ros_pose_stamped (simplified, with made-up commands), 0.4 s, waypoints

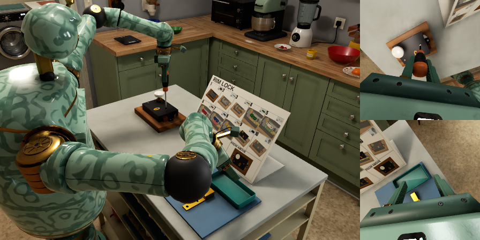R 540 -143 173, 58 1 -81, 0 -100 -1, 70. L 470 465 236, 0 -1 -100, -32 -95 1, 28. Base. Camera 188 -811 797, 23 82 -52, 96 -27 0
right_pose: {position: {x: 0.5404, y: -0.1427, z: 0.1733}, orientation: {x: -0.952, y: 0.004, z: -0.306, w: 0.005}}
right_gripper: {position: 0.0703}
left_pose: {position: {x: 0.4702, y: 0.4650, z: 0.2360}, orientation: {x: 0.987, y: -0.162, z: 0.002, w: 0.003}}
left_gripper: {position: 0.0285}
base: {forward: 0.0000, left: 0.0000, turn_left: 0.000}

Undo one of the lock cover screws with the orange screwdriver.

right_pose: {position: {x: 0.5409, y: -0.1420, z: 0.1734}, orientation: {x: -0.952, y: 0.004, z: -0.306, w: 0.005}}
left_pose: {position: {x: 0.4679, y: 0.4649, z: 0.2316}, orientation: {x: 0.962, y: 0.274, z: -0.003, w: 0.003}}
left_gripper: {position: 0.0000}
